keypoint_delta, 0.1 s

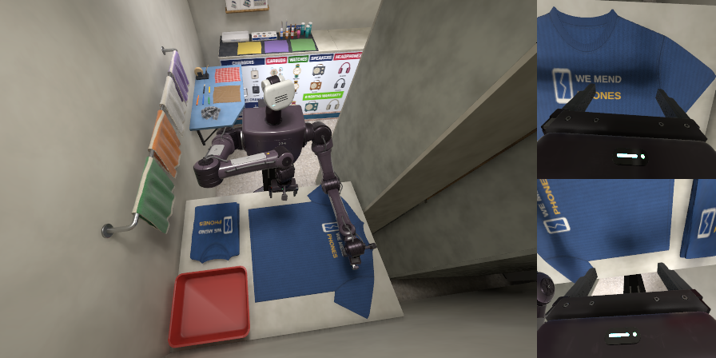R 58 893 450, 1 100 0, -100 1 -7, 110. L 411 1078 189, 26 96 2, 6 0 -100, 110. Base. Camera 1212, -1 85 52, 100 2 0

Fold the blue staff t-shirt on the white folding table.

R507500500499502500499500500 L507502500498501500498501500 B502538512
